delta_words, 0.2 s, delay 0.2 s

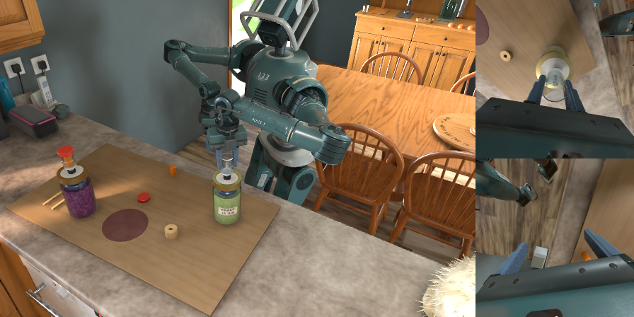R -90 766 1204, 1 100 -1, -10 -1 -100, 110. L -22 662 903, 0 100 0, 96 0 27, 36. Base. Camera 901, 1 58 81, 100 -2 0

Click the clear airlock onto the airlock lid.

R near 1 tipaway 0 L left 1 down 18 tipaway 0 close 8 B500500500
